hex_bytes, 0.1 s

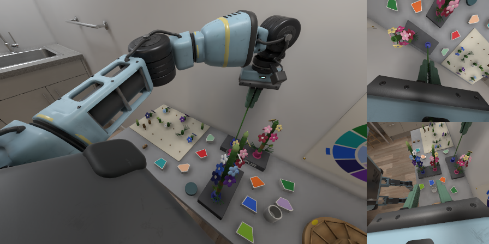R 306 191 99, -54 73 41, 61 0 79, 42. L 230 276 400, 0 100 0, -96 0 26, 4. Base. Head 44 42. Camera 520, 0 67 74, 100 0 0

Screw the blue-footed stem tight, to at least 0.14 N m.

8008008008008008009EB8008008008037FEA4AFF6800800800800800
